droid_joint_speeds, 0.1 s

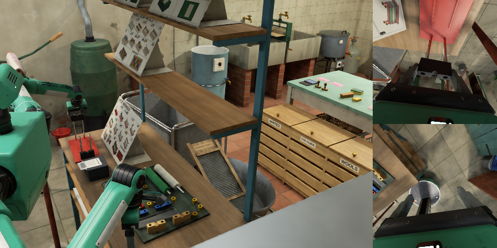R joints 70 53 -52 116 -91 115 -121, 506 -278 1186, 0 0 -100, 0 -100 0, 110. L joints 74 127 -101 87 71 -60 -98, 53 923 1044, -18 43 -88, -92 -38 1, 79. Torso joints 752. Base. Camera 621 -1097 1957, 5 90 -44, 100 -5 0

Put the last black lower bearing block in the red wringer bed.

[0.01, -0.01, 0.00, -0.01, 0.00, 0.01, 0.01, 0.00, 0.07, -0.12, -0.28, -0.09, -0.06, 0.21, 0.12, 0.37, -0.001, 0.000, 0.000, 0.00]
